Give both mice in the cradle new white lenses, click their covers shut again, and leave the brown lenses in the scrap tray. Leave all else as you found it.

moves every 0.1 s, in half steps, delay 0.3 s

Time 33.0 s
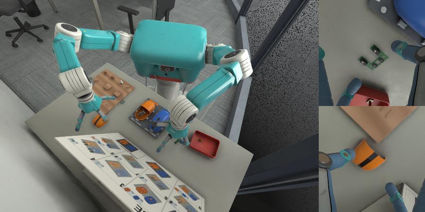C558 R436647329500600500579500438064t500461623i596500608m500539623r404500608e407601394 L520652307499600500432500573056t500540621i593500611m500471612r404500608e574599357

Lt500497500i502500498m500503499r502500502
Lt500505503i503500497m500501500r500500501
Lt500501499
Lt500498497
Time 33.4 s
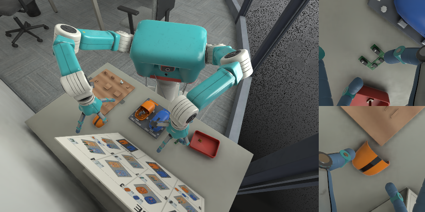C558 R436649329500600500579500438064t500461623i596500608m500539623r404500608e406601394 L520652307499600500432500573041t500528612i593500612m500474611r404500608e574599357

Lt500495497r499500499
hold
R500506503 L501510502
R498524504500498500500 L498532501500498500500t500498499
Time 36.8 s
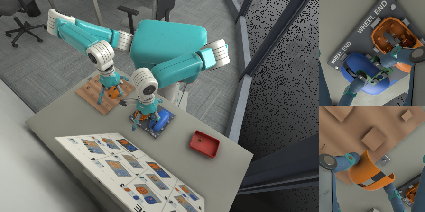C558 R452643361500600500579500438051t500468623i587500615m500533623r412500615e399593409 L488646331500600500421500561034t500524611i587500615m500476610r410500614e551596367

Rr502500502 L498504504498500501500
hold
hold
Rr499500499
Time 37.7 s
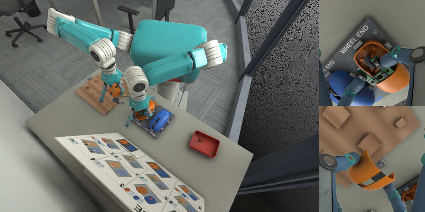C558 R452643361500600500579500438051t500468623i586500616m500533623r412500616e399593409 L483650335499600500420499560034t500524611i587500616m500476610r410500614e548597368

L500512503t500498499i501500499m500502499
L501512502i501500499r498500498
L500510500i502500499
L501508502
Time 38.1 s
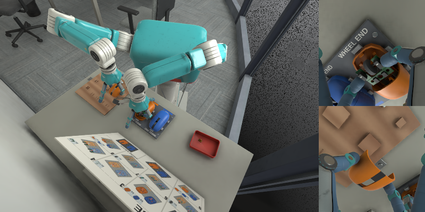C558 R452643361500600500579500438051t500468623i586500616m500533623r410500614e399593409 L483653335500600500420500561034t500524611i588500615m500476611r410500614e547597368

L501506502
Lr497500498
hold
hold
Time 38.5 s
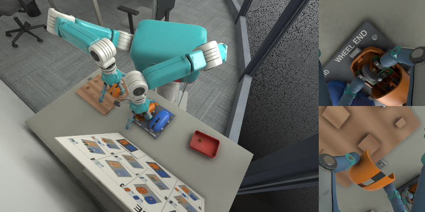C558 R452643361500600500579500438051t500468623i586500616m500533623r410500614e399593409 L483656335500600500420500561034t500524611i589500614m500476611r410500614e548598367

Lt500499500m500501500r499500499
Ri501500499r499500499 L500498500500500500500t500500501m500500501r501500501
Rt500503499i502500499m500495499 L500496500t500502500m500499500
L500494503t500503500m500497500
Ri502500499r498500498 L500478503t500504500m500496500
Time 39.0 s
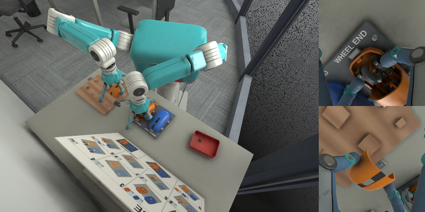C558 R452643361500600500579500438051t500468623i586500616m500533623r410500614e399593409 L483656335500600500420500561034t500524611i589500614m500476611r409500613e548598367

L504458502500502500500r499500499
Ri501500499r496500497 L526448502500510500500t500502500i504500497r497500497
R504498499 L552452501500520500500i505500496r496500496
R526498482 L578470500500532500500i506500495r494500495
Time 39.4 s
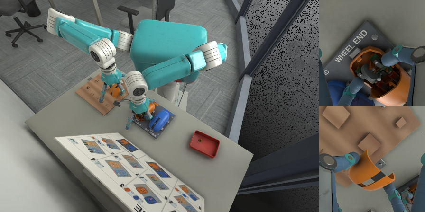C558 R452643361500600500579500438051t500468623i588500615m500533623r412500615e399593409 L483655335500600500420500560039t500526611i589500614m500474611r410500614e548598367

R551500462e547488460 L595488497500540500500e597466489
R571502448e567488446 L604496496501542502500r494500495e604474491
R578500441e578494441 L604498499500542500500r497500497
R581500438 L604498499500542500500i501500499
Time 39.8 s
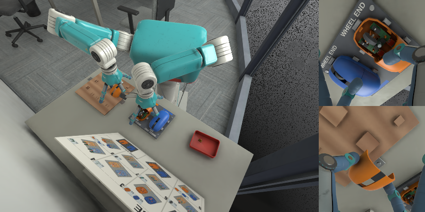C558 R456643358500600500579500438051t500468623i589500614m500533623r408500613e404592404 L496646335500600500433500574043t500528611i594500610m500472611r408500612e564590366

R580500440 L601498498500542500500
R572502445 L591498498500536500500
R557500456 L573498500502530499500
R533498477 L543498502502518499500
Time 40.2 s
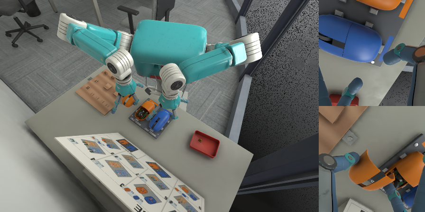C558 R471643346500600500579500438051t500468623i589500614m500533623r408500612e418591395 L516646334500600500457500590043t500528611i596500609m500472611r405500609e582588365

R511498495
R498498501499498498500 L498496501499500498500
hold
R501496502
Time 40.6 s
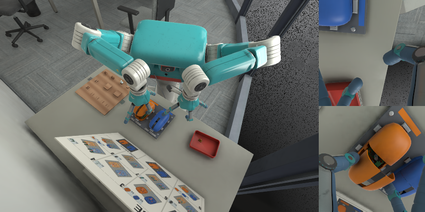C558 R483644336500600500579500438051t500468623i589500614m500533623r408500612e431594386 L532646333499600500478499597043t500528611i596500608m500472611r404500609e597590365

R501498502e505494504
R498510501500502500500 Le498494504
R497524500 L501496502
R498530501
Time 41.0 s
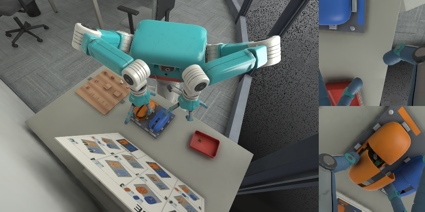C558 R483644336500600500579500439051t500468623i589500614m500533623r408500612e432594387 L532646333500600500478500598043t500528611i596500608m500472611r404500609e597590365

R501530502
R502520503
R500512503
R500504503
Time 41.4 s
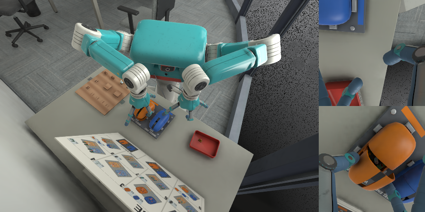C558 R483650336500600500579500438051t500468623i589500614m500533623r408500612e430596386 L532646333500600500478500598043t500528611i596500608m500472611r404500609e596589366

hold
hold
R500500500t500511497m500484495
R500504500t500523491i498500501m500468485r501500501
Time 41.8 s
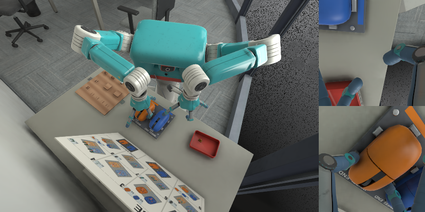C558 R483652336500600500579500438051t500468623i589500614m500533623r408500612e430596385 L532646333500600500478500597043t500528611i596500608m500472611r404500609e596589366

R501512502t500533482i495500503m500456471r503500502
R500520503t500534481i494500504m500455470r505500504
R498526501i494500503r505500504
R500532500i494500503r506500504
R500532500i494500503m500456472r503500502
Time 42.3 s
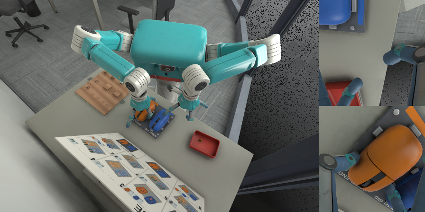C558 R483653336500600500579499438048t500469623i587500615m500531622r409500613e430597385 L532646333500600500478500597043t500528611i596500608m500472611r404500609e597589366

Rr502500501
Rr502500501
Ri497500502r503500502
R500526500t500526488i498500501m500464482
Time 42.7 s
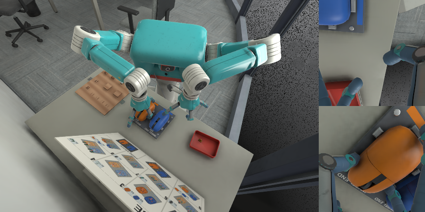C558 R483654336501600499579499438048t500470622i580500619m500531622r415500617e429597385 L532646334500600500478500597043t500528611i596500608m500472611r404500609e596589365

R500512500t500509497i499500500m500486496r499500500
R500498500t500499500i501500499m500500501r498500499
R500496500t500498500m500501500
Rt500498500m500503500r499500499
R500496503t500497500m500503500r499500499
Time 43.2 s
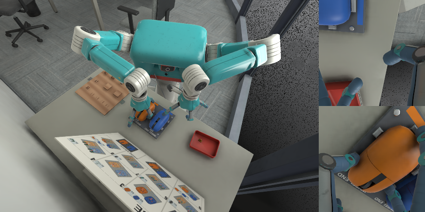C558 R483654336500600500579500438050t500469622i577500621m500532622r416500618e430597385 L532646333500600500478500598043t500528611i596500608m500472611r404500609e596589365

R500492503t500490501i509500495m500510501r496500497
R501472502i511500494r489500492
R504452499i514500491m500507501e516482509
R522450490i510500493r492500494
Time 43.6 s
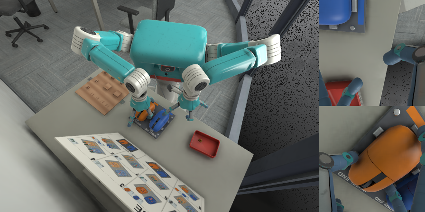C558 R483653336500600500579500438056t500466622i578500620m500535622r417500619e430597385 L532646333500600500478500597043t500528611i596500608m500472611r404500609e596589366

R543460478i508500494
R559480466i504500497r497500497
R566498462i503500498r497500497
R561506465r497500497
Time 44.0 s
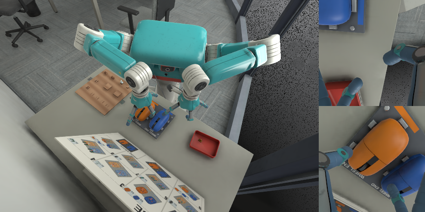C558 R488644334500600500579500438072t500457623i593500611m500543623r407500612e437595385 L532646333500600500478500597043t500528611i596500608m500472611r404500609e597589366

R549504473
R527502486
hold
hold
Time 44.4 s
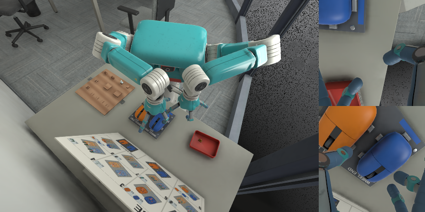C558 R500644326500600500579500438073t500457623i596500608m500543623r407500612e454601380 L532646333500600500478500597043t500528611i596500608m500472611r404500609e596589366

hold
R501516502t500504500m500496500e497500500 L501514502
R500534503t500505500m500495500e492502496 L500528503
R498538501t500505500m500495500 L501526502
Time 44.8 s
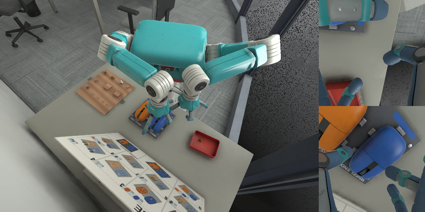C558 R501644325500600500579500438073t500457623i596500609m500543623r407500612e455602380 L532646333500600500478500597043t500528611i596500608m500472611r404500609e596589366

R498532501500500500500t500505500m500495500 L501518502
R500516503t500505500m500495500 L501516502
R501504502t500505500m500495500 L501518502
Rt500505500m500494500 L498520501i498500502
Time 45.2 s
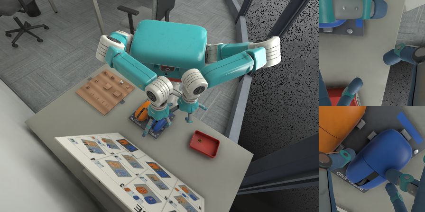C558 R501652325500600500579500438064t500462623i596500609m500539623r407500612e453602379 L532651333500600500478500597043t500528611i597500608m500472611r404500609e597590365

Rt500505500m500494500 L498524501
Rt500499500m500494500 Li494500506
Rt500507498m500490497 Li492500508
Rt500521492i498500502m500472488r499500499 L496514501
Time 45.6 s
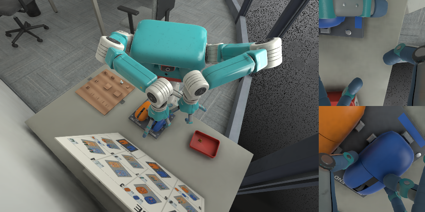C558 R501653326500600500579500438053t500466623i596500609m500533624r407500612e453603378 L532653333497600499478500597043t500528611i601500603m500472611r404500609e598591364

Rt500533484i495500504m500459475r502500501
R497492500t500535481i493500505m500456470r504500503 Li489500510
R497488500i494500505m500455469r504500503 Li489500510
R499480498t500534481i495500504r503500502 Li488500511
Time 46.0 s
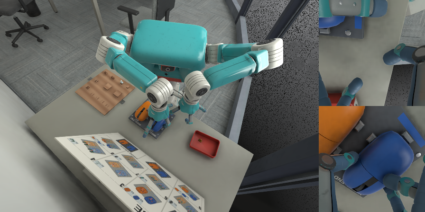C558 R501653326500600500579500439049t500468623i595500610m500530623r408500613e453603378 L532654333495600498478501597043t500528611i602500603m500472611r404500609e600592364

R500476500i494500504 Li489500510
Li488500511
Ri496500503r499500499 Li487500511
R497498500i495500503 Li487500512
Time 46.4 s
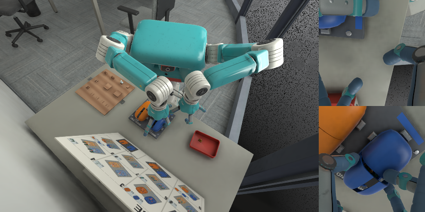C558 R502650326500600500579500438048t500469622i588500616m500531623r416500618e453602379 L532654333494600498478501597043t500528611i601500604m500472611r404500609e600592364

Li486500512
Ri498500501r497500498 Li485500513
Ri499500501
Ri499500501 Li484500513
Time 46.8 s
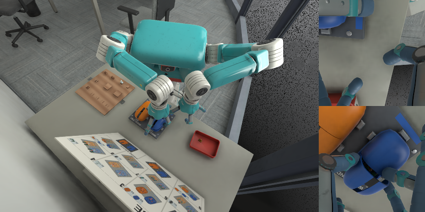C558 R501650326500600500579500438048t500469622i583500619m500531623r419500620e453602379 L532654333494600498478501597043t500528611i601500604m500472611r404500609e600592364

R498500497i499500500
Ri503500498
Li483500513
Ri499500500 Li481500514
Ri498500501 Li480500515
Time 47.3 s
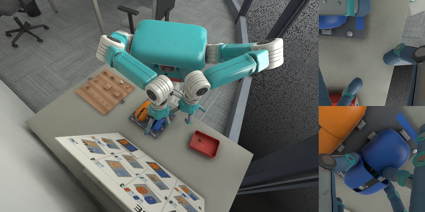C558 R501650325500600500579500438048t500469622i580500621m500531623r418500620e453603379 L532654333494600498478501597043t500528611i600500605m500472611r404500609e600592364

R497484500 L501504502t500497500i492500507m500502499
R497460500i497500501 L501482502t500495499i494500505m500506498r503500502
R475454505 L496464501504496488500t500493497m500510495r505500504
R437468515e443472516 L486456498503492491500t500493497i495500504m500510496r505500504e464480508
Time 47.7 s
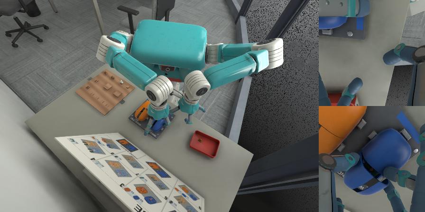C558 R501650325500600500579500438048t500469622i581500620m500531623r418500619e454602379 L532654333494600498478501597043t500528611i599500606m500472611r404500609e600592364

R408484518i497500501e412472520 L465464492501480494500t500502501i502500499m500497502r498500499
R399492519e401482522 L443482481499464496500i502500499
R396496519e405488525 L428494474500454497500i502500498r496500497
R396498519e413492529 L423498473500452500500
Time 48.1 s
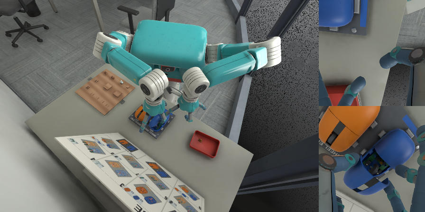C558 R494643326500600500579500438048t500469622i578500621m500531623r418500619e448599381 L531648333498600500475499597028t500522609i593500610m500480607r408500612e596590365

R403508519 L424498475500452500500
R414524516 L426498474500452500500
R438544512 L434506478498458501500i502500498
R473558507 L450514484498468501500i502500498
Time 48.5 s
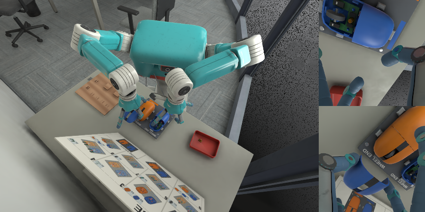C558 R469643331500600500579500438048t500469622i576500621m500531623r418500619e423596388 L514645327500600500442500582038t500526611i594500611m500474611r404500609e574590364

R495554503e488514496 L470516489500480500500i502500498
R501538502 L487510495500492500500i504500496
R501518502 L498504501
hold
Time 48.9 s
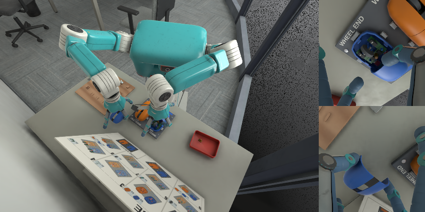C558 R458653333500600500579500439048t500469622i576500621m500531623r418500619e414600390 L501648322500600500422500562038t500526611i592500612m500474611r404500609e560596363

hold
hold
R501498502
hold
